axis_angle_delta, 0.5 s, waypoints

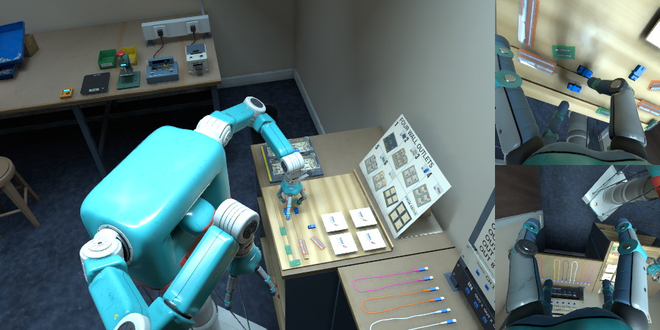R 381 -172 1314, 0 0 -100, 0 100 0, 126, tips 0 -73 123, 72 0 123, 0 72 123, -72 0 123. L 237 430 892, -2 1 -100, 96 28 -2, 43, tips 0 28 123, 99 0 106, 0 -28 123, -100 0 105. Base. Camera 682 -598 2170, -38 62 -69, 88 47 -7

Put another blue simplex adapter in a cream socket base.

right rotation: 0.78 -0.57 0.25 0.1
left position: -0.7 -0.7 -0.1; rotation: 0.00 0.03 -1.00 43.5; thumb: 0.0 0.0 0.0; index: -0.1 0.0 0.0; middle: 0.0 0.0 0.0; ring: -0.1 0.0 -0.1
base: 0.1 0.0 0.0
